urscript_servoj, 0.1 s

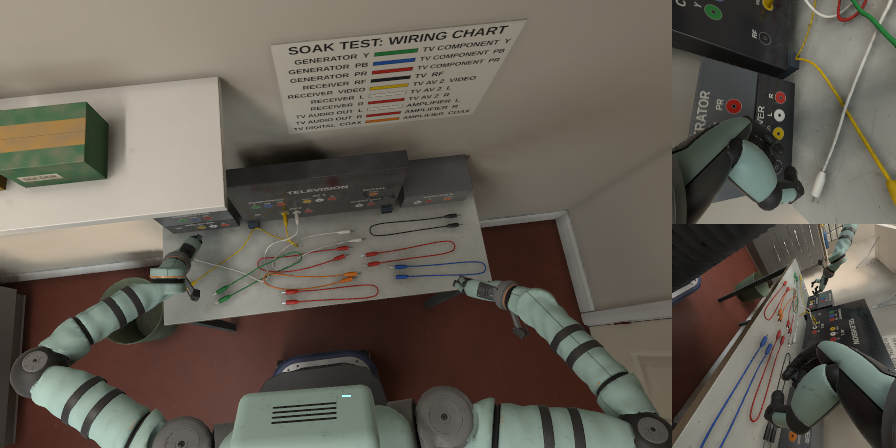R joints 88 126 -112 129 147 -27 -99, 349 -401 125, 39 -12 -91, 29 96 0, 8, tips 14 25 91, 15 54 92, 5 37 62. L joints 75 78 -90 113 45 -51 55, 533 309 50, 20 38 -90, -83 55 5, 8, tips 15 -24 90, 15 -54 91, 5 -36 62. Torso joints 201. Base. Camera 224 -50 1218, 28 -4 -96, -12 -99 0
servoj([1.5295, 2.1967, -1.9622, 2.2468, 2.5598, -0.4699, -1.7259]) # right
rq_move(229) # right
set_thumb([0.014, 0.025, 0.091]) # right
set_index([0.015, 0.054, 0.092]) # right
set_middle([0.005, 0.037, 0.062]) # right
servoj([1.3005, 1.3656, -1.5634, 1.9711, 0.7859, -0.8824, 0.9629]) # left
rq_move(229) # left
set_thumb([0.015, -0.024, 0.090]) # left
set_index([0.015, -0.054, 0.091]) # left
set_middle([0.005, -0.036, 0.062]) # left
set_torso([0.201])
set_base([0.000, 0.000, 0.0000])

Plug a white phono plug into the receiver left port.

servoj([1.5288, 2.1967, -1.9614, 2.2471, 2.5584, -0.4697, -1.7250]) # right
set_thumb([0.015, 0.025, 0.091]) # right
servoj([1.2461, 1.3926, -1.5282, 1.9769, 0.7324, -0.9230, 1.0955]) # left
rq_move(228) # left
set_index([0.014, -0.054, 0.091]) # left
